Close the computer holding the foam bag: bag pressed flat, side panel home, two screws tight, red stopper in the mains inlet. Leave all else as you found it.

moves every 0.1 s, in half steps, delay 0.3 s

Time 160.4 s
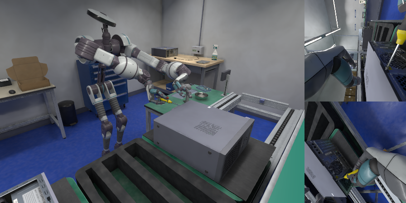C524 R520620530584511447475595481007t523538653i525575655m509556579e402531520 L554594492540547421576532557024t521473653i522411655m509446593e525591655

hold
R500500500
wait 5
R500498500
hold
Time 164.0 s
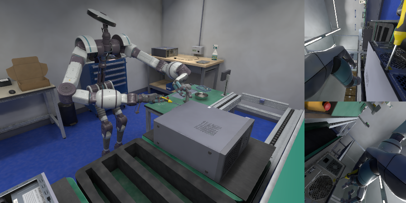C524 R521619530570477433567490573008t523538653i525575655m509556579e355608525 L554594492540547421576532557024t521473653i522411655m509446593e525591655

R504500501573502423500e566582572
R502498501577502420500
R503494503578502420500
R500498502578504420500
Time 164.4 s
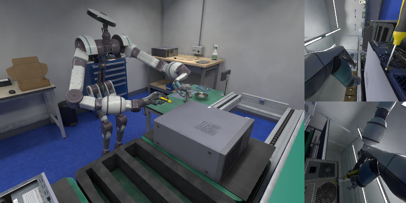C524 R521619529560482422547429553008t523538653i525575655m509556579e364623536 L554594492540547421576532557024t521473653i522411655m509446593e525591655

R500496502578504420500e582566601
R500498500578504420500
R500496500578504420500
R498496499581504421500e570538602
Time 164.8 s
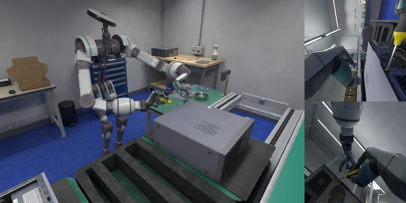C524 R520619529553498416496400500008t523538653i525575655m509556579e379638555 L554594492540547421576532557024t521473653i522411655m509446593e525591655

R498498499581504421500
R498498499581504421500e557524595
R498500499579504422500
R500500498579502422500e545516587
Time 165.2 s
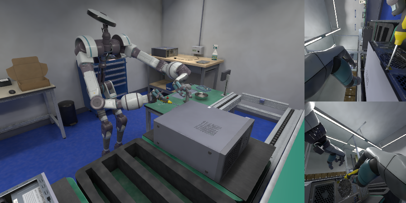C524 R520619529557515419446433449007t523538653i525575655m509556579e392647576 L554594492540547421576532557024t521473653i522411655m509446593e525590655

R497502497581502421500e534506553
R497500497581502423500e520496513
R497502497579500424500e508496498
R500502498579500424500e500502508
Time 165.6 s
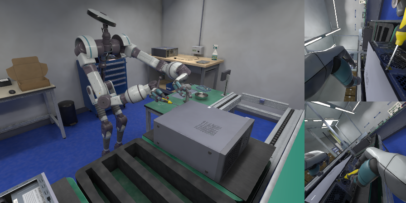C524 R520620529568523431428508431008t523538653i525575655m509556579e400650591 L554594492540547421576532557024t521473653i522411655m509446593e525591655

R500502498580500426500e499512529
R500500500557498448500
R500500500525498477500
hold
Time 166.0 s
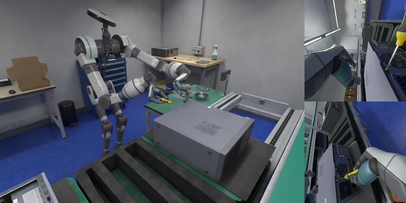C524 R520620529580517443453578458007t523538653i525575655m509556579e400651594 L554594492540547421576532557024t521473653i522411655m509446593e525591655

hold
hold
hold
hold
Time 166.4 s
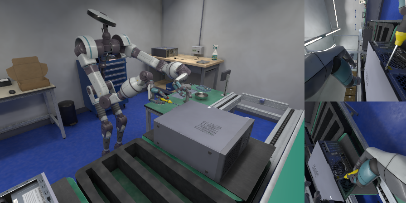C524 R520620530582515445462586467007t523538653i525575655m509556579e400652597 L554594492540547421576532557024t521473653i522411655m509446593e525591655

R502500500
R502500501
hold
R502500501
R502500501
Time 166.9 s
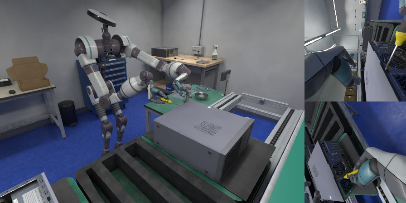C524 R521620530582515445462586467008t523538653i525575655m509556579e400652597 L554594492540547421576532557024t521473653i522411655m509446593e525591655

R502500501
hold
hold
hold
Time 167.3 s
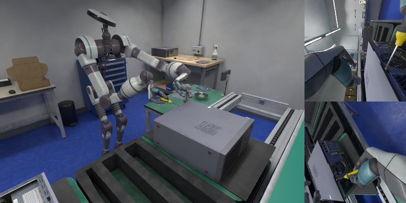C524 R521620530582515445462586467008t523538653i525575655m509556579e401652597 L554594492540547421576532557024t521473653i522411655m509446593e525591655

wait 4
R500500502
hold
hold
R500500502
hold
R500498502
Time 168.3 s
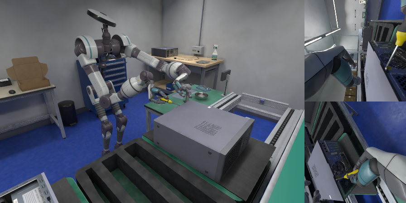C524 R521620530582515445462586467008t523538653i525575655m509556579e401652597 L554594492540547421576532557024t521473653i522411655m509446593e525591655

R500498502
hold
Rt502522493
hold
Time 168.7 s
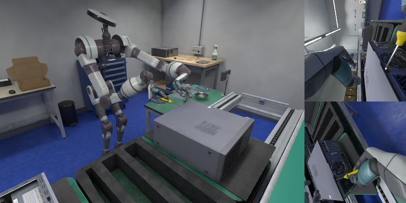C524 R521620531582515445462586467008t523538653i525575655m509556579e401652598 L554594492540547421576532557024t521473653i522411655m509446593e525591655

hold
hold
hold
hold
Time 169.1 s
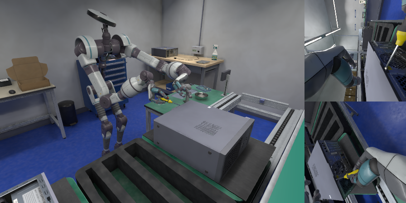C524 R521620531582515445462586467007t522538653i525575655m509556579e401652598 L554594492540547421576532557024t521473653i522411655m509446593e525591655

R500500502
R502502501
hold
hold
R500500502
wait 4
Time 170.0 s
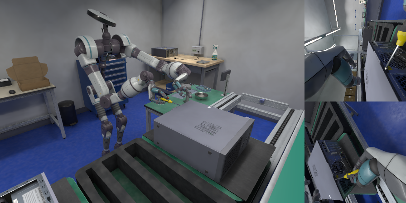C524 R521620531582515445462586467007t522538653i525575655m509556579e401652598 L554594492540547421576532557024t521473653i522411655m509446593e525591655

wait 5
R499502502
hold
R500502502
R502502500
hold
hold
hold
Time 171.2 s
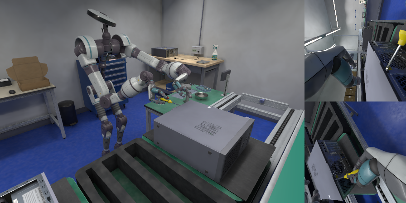C524 R521621532582515445462586467007t522538653i525575655m509556579e401652598 L554594492540547421576532557024t521473653i522411655m509446593e525591655

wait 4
R500500502
R497500505
R495500505
R495498503500500502500
R491486498493496514500e496488460
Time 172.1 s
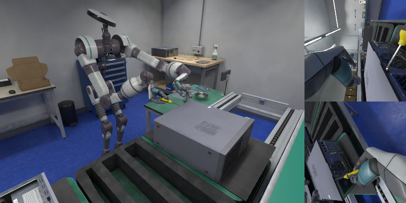C524 R521621532582515445462586466007t522538653i525575655m509556579e401653599 L554594492540547421576532557024t521473653i522411655m509446593e525591655

R490474494485492529500e502480444
R492474494476494535500
R500482500472498534500
R504486501467500533500
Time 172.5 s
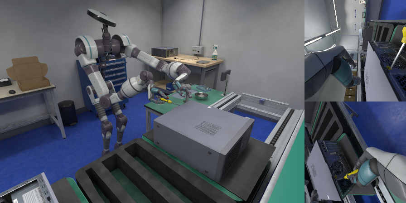C524 R520619532582519446457582463007t522538653i525575655m509556579e400651593 L554594492540547421576532557024t521473653i522411655m509446593e525590655

R504486501469500531500e506480459
R502492500485500514500
R501496496501500498500
R500502498506500492500t504522493
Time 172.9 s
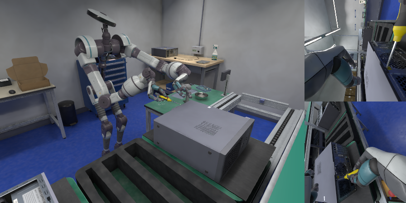C524 R519616532577528443439559447007t522538653i525575655m509556579e402647585 L554594492540547421576532557024t521473653i522411655m509446593e525591655

R500500500
R500500500502500500500
hold
R500500500
